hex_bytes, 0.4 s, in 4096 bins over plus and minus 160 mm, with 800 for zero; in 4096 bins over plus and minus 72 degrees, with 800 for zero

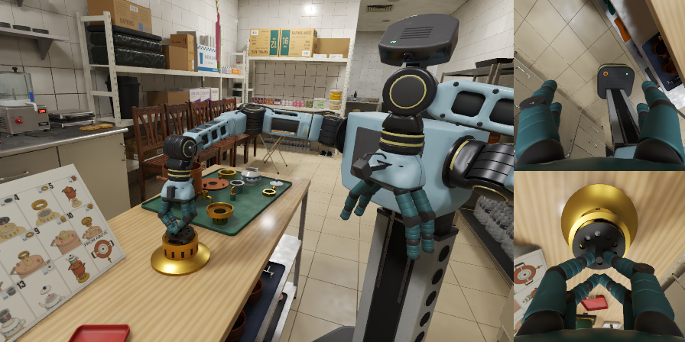R -204 398 698, -4 98 -17, 98 0 -20, 6, tips 19 -11 130, 19 11 131, -19 5 130, -19 -5 130. L 223 226 422, 0 100 0, -50 0 87, 112, tips 19 66 131, 19 -66 131, -19 -66 131, -19 66 131. Base. Camera 510, 1 31 95, 100 -5 0

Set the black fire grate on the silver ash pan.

817805899800800800FFF800800800800800800800800800800800800800800800800800800000800800800800800800800800800800800800800800800
